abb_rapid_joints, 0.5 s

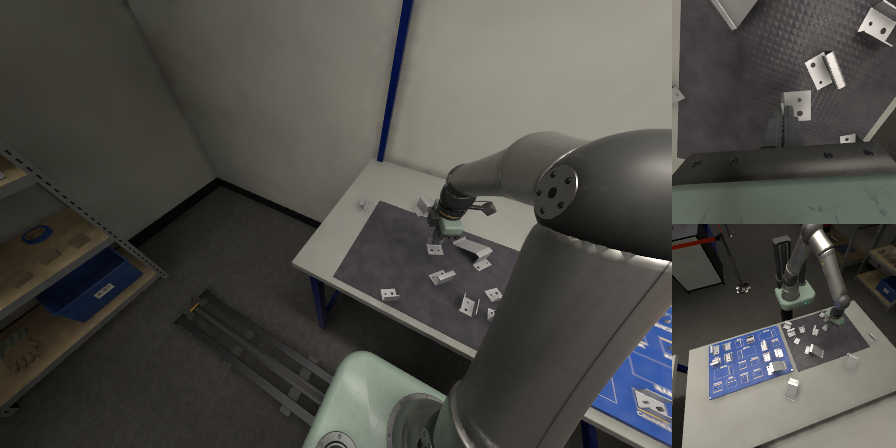R joints -19 22 -5 110 -1 49 81, 494 108 107, 0 -5 -100, -91 -41 2, 1. Torso joints 506. Base. Camera 0 186 660, 56 30 -77, 47 -88 0
MoveAbsJ [-19.2,21.7,-5.4,110.3,-1.0,48.6,80.7], vmax, fine, tool0;
g_MoveTo 0.9;
Set_torso [506.1];
Set_base [0.0,0.0,0.0];

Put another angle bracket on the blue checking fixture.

MoveAbsJ [-4.8,21.3,-10.3,111.3,1.8,47.3,66.6], vmax, fine, tool0;
g_MoveTo 0.2;
